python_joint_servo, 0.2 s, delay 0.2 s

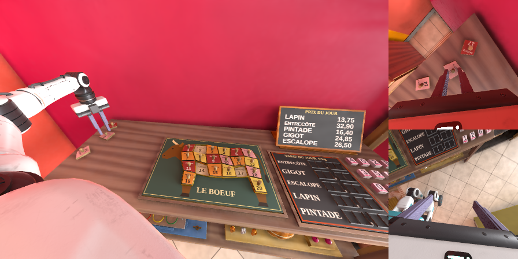R joints -5 115 30 109 -57 103 -149, 335 -382 269, 0 0 -100, 0 -100 0, 128. L joints 71 89 -73 51 91 -88 48, 299 751 41, 0 0 -100, 100 -7 0, 28. Torso joints 266. Base. Head 36 38. Camera 140 51 468, 64 46 -62, 59 -81 0
right.servo_j([-0.080, 2.007, 0.531, 1.911, -0.999, 1.799, -2.596])
right.gripper.move(0.128)
left.servo_j([1.234, 1.552, -1.267, 0.891, 1.584, -1.544, 0.838])
left.gripper.move(0.028)
torso.move(0.266)
base.move(0.000, 0.000, 0.000)
head.move(0.628, 0.663)

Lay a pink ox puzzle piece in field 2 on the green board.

left.servo_j([1.198, 1.550, -1.290, 0.892, 1.621, -1.496, 0.840])
head.move(0.626, 0.663)
